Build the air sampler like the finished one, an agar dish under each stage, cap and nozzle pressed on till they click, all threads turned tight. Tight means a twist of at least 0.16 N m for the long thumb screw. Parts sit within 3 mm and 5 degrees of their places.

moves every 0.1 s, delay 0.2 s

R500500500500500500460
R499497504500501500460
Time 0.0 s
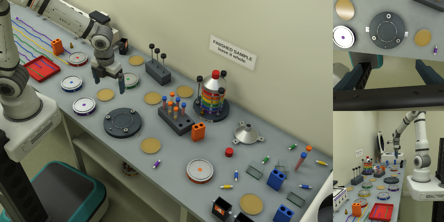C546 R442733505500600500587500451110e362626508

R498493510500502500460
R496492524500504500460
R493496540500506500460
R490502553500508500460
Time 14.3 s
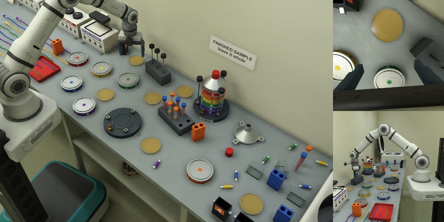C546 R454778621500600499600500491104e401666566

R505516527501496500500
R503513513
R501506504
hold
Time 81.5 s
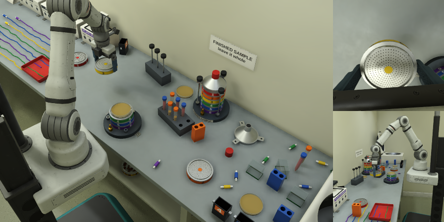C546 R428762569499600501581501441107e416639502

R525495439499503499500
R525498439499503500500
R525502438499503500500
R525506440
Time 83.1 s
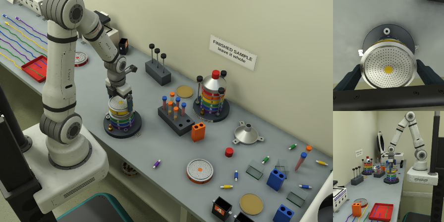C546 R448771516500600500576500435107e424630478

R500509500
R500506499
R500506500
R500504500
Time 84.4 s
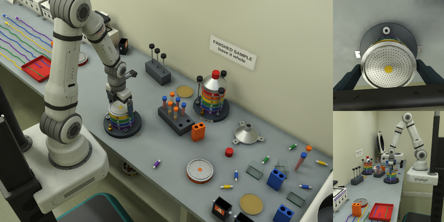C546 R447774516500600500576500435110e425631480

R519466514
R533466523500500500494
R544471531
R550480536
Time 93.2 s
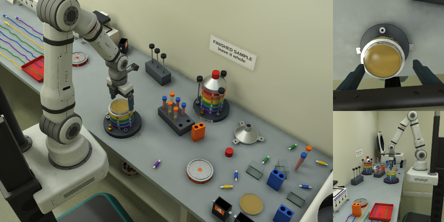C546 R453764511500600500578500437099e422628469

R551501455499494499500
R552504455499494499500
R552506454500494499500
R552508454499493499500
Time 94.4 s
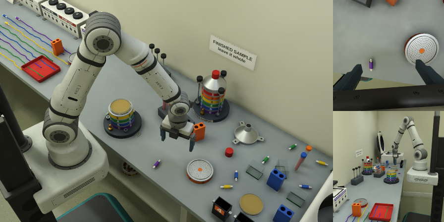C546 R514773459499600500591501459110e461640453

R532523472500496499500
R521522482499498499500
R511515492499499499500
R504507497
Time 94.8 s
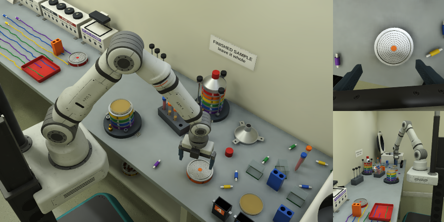C546 R529782445500600501594501465110e473650447

hold
R500500500
hold
R499504501
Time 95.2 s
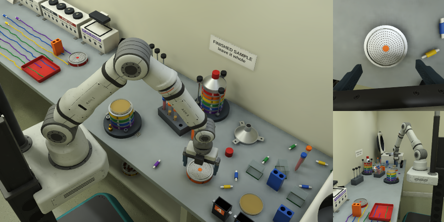C546 R531784444500600500594500466110e475651447

R498511503
R498521504
R499530504
R501531505
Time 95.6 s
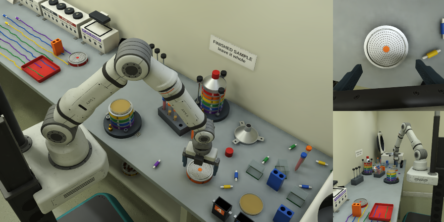C546 R530787445500600500594500466110e477653447

R503524509
R504513512
R505505512
R503501509500500500460
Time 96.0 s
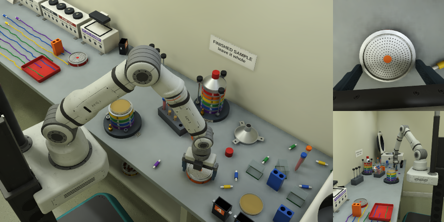C546 R531798448500600500594500466110e483660449

R501500505500500500460
R500500502500500500460
R500500500500500500490
R500495500500500500490
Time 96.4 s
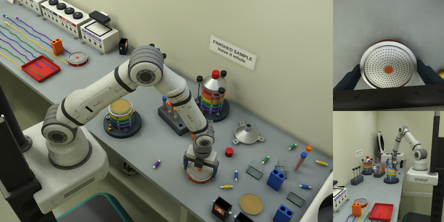C546 R532799451500600500594500466108e484660450

R500488500500500500490
R497475503
R491462507500501500500
R482451514500502500500
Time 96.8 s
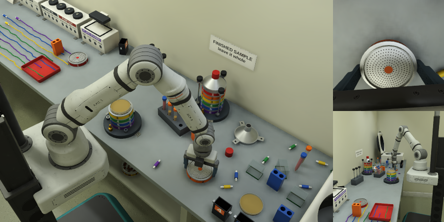C546 R532796451500600500594500466108e481657451

R473448521500503500500
R464451528500504500500
R458458534500505501500
R454465537501506501500
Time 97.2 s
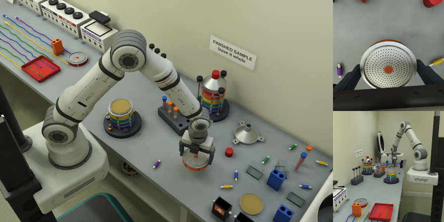C546 R524777457501600500593499463108e464643455

R452471539501506501500
R450475541501506501500
R448479542500506501500
R448483543500507500500
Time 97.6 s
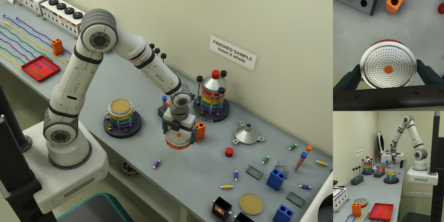C546 R505763472500600500589500455108e444632460

R447487543501507500500
R446490543501507501500
R446493543501506501500
R446497544501506501500
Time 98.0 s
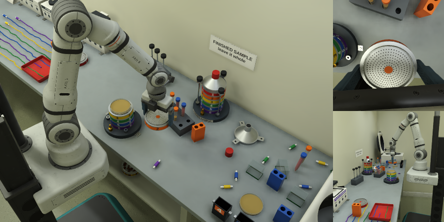C546 R484757489501600500585499447108e427627462

R446500544501507501500
R449505542500507501500
R453509539500506501500
R463513531501504501500
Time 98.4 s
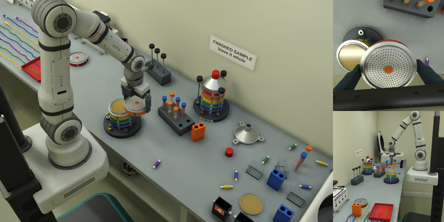C546 R462756507501600500579499439108e419626464

R476516520501503501500
R488514510
hold
hold
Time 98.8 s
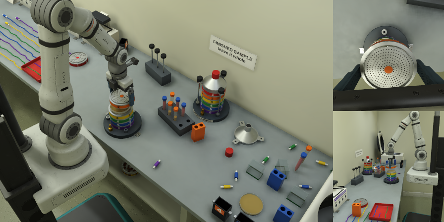C546 R449761517500600500576500435108e420628471

hold
hold
R498503498
R496507495
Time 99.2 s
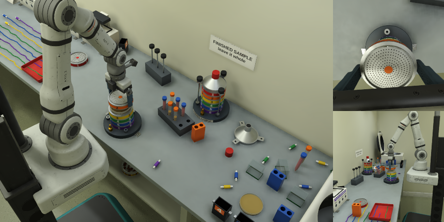C546 R449762518500600500576500435108e420628471

R497513495
R499515498
R500513500
R500509500
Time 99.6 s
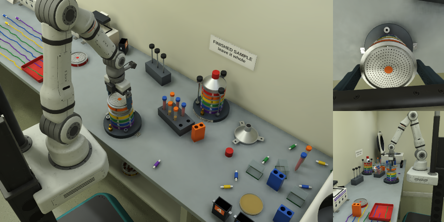C546 R447766516500600500576500435108e422629475

R500507499
R500506500
hold
R499501500
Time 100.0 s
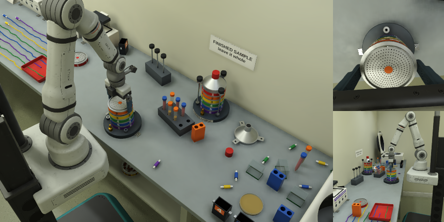C546 R448770516500600500576500435108e424630478

hold
hold
R500500500500500500510
hold
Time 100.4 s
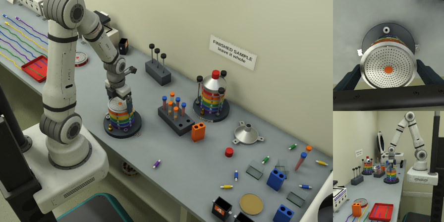C546 R447771516500600500576500435108e424630478

R500499500
R500493500
R500486500
R502480498
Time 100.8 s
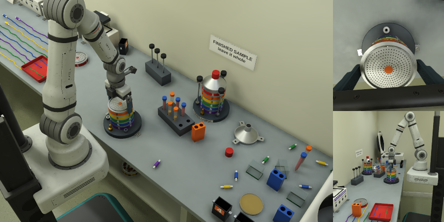C546 R447771516500600500576500435110e424630477

R505477495500501500500
R517475487500502500500
R529476477500503500494
R542481468500505500500
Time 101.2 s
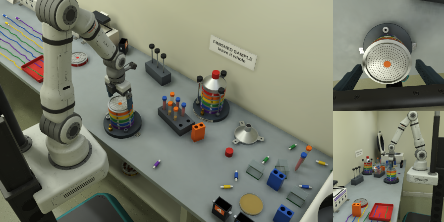C546 R449762515500600500575500434110e419627468

R549488462500506500500
R552494460500506500500
R552498459499506500500
R553501459499506499500
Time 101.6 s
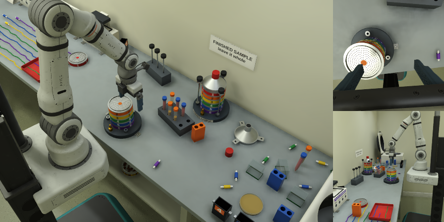C546 R466756502500600501571501429104e421626461

R553503459499506499500
R553505458499506499500
R553506458499506499500
R553508459499505499500
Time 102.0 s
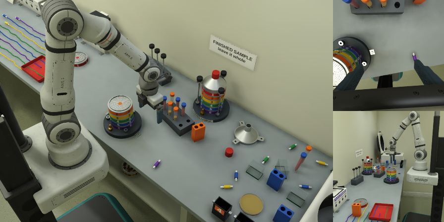C546 R487756486499600501564501423104e432628460

R552509459499505500500
R552510459499506500500
R552510459499506499500
R552511460499506499500
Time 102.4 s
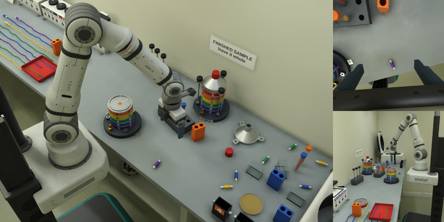C546 R508759469499600500558501419104e447633457

R552512460500506499500
R552513460500506499500
R552514460499506500500
R551515460499505500500
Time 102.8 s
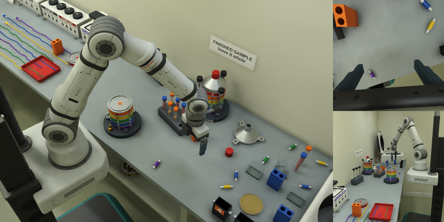C546 R529763453500600501551501414104e463642450

R551516461499505499500
R551517461500506499500
R551517461500506499500
R551519461500506500500
